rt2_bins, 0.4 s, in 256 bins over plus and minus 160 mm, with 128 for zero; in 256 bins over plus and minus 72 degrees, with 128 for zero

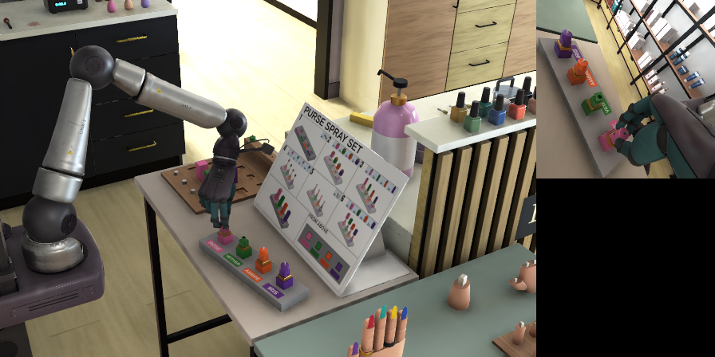R 453 -64 85, 0 -1 -100, -70 -72 0, 9, tips 15 36 124, 25 60 125, 7 60 125, -11 43 55, -22 42 51. Base. Camera -84 -1344 1033, 39 76 -51, 89 -45 1

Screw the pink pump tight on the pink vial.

0 128 128 128 128 128 109 255 127 123 130 128 130 129 128 129 129 128 128 128 128 128 128 128 128 128
